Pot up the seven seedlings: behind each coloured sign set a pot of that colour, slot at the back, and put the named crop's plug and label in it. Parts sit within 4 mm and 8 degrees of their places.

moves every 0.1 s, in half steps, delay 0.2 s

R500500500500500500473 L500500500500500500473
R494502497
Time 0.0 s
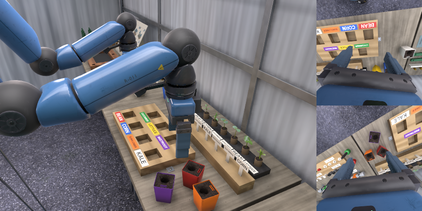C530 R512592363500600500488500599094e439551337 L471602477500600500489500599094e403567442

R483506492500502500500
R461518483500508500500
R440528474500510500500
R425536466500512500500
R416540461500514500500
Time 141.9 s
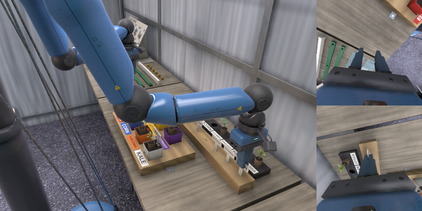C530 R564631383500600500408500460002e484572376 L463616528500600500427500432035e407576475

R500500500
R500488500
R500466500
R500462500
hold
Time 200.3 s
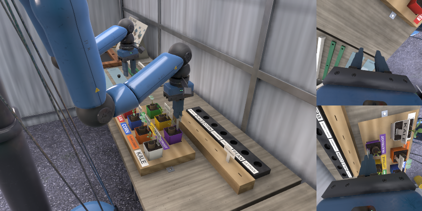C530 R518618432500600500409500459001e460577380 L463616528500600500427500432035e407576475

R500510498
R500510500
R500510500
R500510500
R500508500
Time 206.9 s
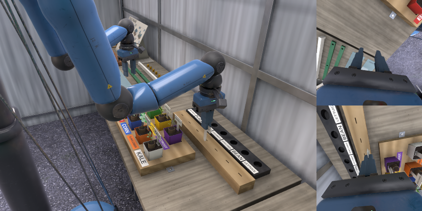C530 R538620424500600499408500460001e470575384 L463616528500600500427500432035e407576475

R436484590
R436484590
R436484590
R436484588
R436484588
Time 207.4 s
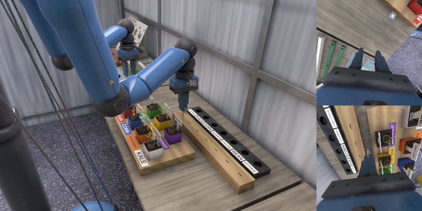C530 R520616448501600500408500460001e468574391 L463616528500600500427500432035e407576475

R436486588
R441492583
R449504572
R468516545
R486520518
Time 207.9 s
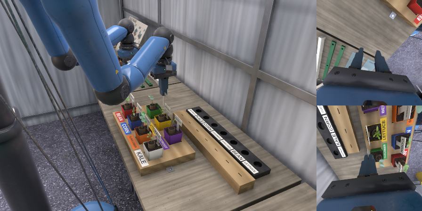C530 R502613472500600500408500460001e467571403 L463616528500600500427500432035e407576475

R497514505
hold
R500500500
hold
hold
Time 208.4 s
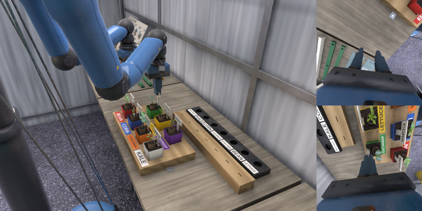C530 R499617476500600500408500460001e467571404 L464616528500600500427500432035e407576475

R500502500
R500506500
R500510500
R500510500
R500510500
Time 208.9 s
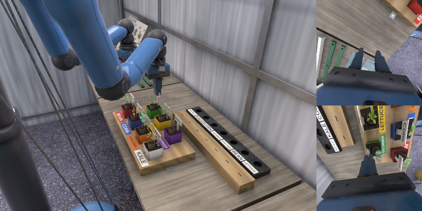C530 R499617476500600500408500460001e467571404 L463616528500600500427500432035e407576475

R500510500
R500510500
R500510500
R500510498
R500510498
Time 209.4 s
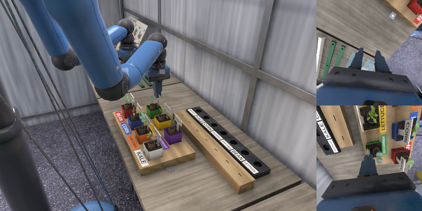C530 R499620476500600500408500460001e467571403 L463616528500600500427500432035e407576475

R500508500
hold
hold
R500498500500500500510
R500498500500500500508
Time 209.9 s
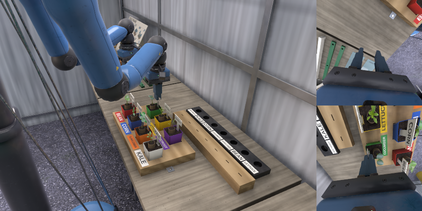C530 R499622476500600500408500460001e467571403 L463616528500600500427500432035e407576475

hold
hold
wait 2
R498498500
R498486500
R500474500
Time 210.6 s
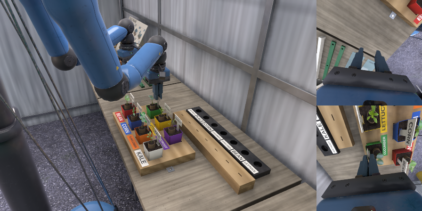C530 R499622476500600500408500460007e467571403 L463616528500600500427500432035e407576475

R500470500
R500472498
R500482498
R500494500
hold
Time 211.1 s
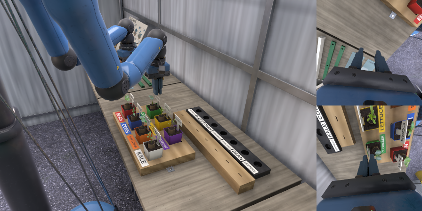C530 R499616476500600500408500460007e467571404 L463616528500600500427500432035e407576475

hold
R490500489500506500540 L500500500500500500535
R479498477500514500540
R462496459500528500540
R445494441500540500540
R433494429500548500540
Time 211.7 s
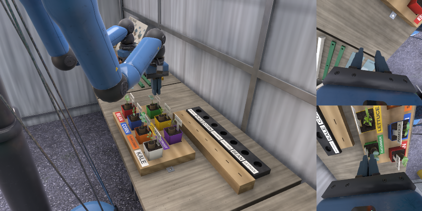C530 R496615473500600500405500468011e464573399 L464616529500600500427500432045e407576475

R428494421500552500537
R426494419500554500500
R426494419498554500500
R426494421498554502500
R426494421500554502500
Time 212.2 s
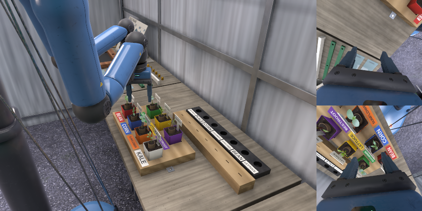C530 R477614452501600500401501515070e454577376 L463616528500600500427500432070e407576475

R431494427500550500500
R440496434500544500500
R457498452500534502500
R474498471498520502500
R486498490498510502500
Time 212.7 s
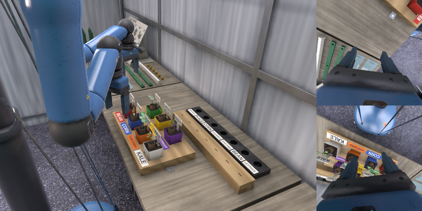C530 R460612432501600500418501558070e451575354 L463616528500600500427500432070e407576475

R496500499
R500500502500500500500
hold
hold
L500498498
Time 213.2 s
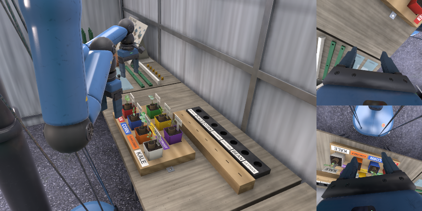C530 R457612430500600500422500563070e452575353 L464616529500600500427500432070e407576475

hold
R500500500
hold
hold
hold
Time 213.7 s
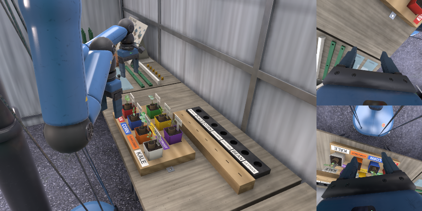C530 R457612429500600500422500563070e452575353 L464616528500600500427500432070e407576475

hold
hold
hold
hold
hold
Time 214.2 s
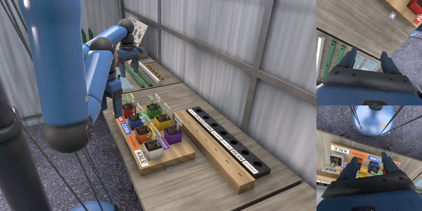C530 R457612429500600500422500563070e452575353 L463616528500600500427500432070e407576475

done
